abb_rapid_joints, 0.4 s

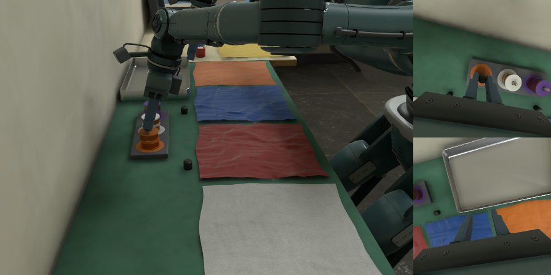R joints 90 62 -84 111 -99 86 -131, 477 -280 113, 26 0 -97, 1 -100 0, 40. L joints 99 24 -105 84 -95 72 -118, 571 101 73, 28 1 -96, 1 -100 -1, 17. Torso joints 268. Base. Camera 476 939 449, -3 -89 -45, -100 4 -1
T_ROB_R: MoveAbsJ [89.8,62.0,-84.0,111.0,-98.9,85.6,-131.3], vmax, fine, tool0;
T_ROB_R: g_MoveTo 40.0;
T_ROB_L: MoveAbsJ [99.0,24.2,-105.2,84.0,-95.5,71.9,-118.2], vmax, fine, tool0;
T_ROB_L: g_MoveTo 17.0;
Set_torso [267.9];
Set_base [0.0,0.0,0.0];

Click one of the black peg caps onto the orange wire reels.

T_ROB_R: MoveAbsJ [89.8,61.9,-84.0,110.9,-98.9,85.6,-131.4], vmax, fine, tool0;
T_ROB_L: MoveAbsJ [98.8,24.0,-105.3,83.8,-95.8,71.7,-118.1], vmax, fine, tool0;
T_ROB_L: g_MoveTo 0.1;
Set_base [-0.2,0.1,0.0];
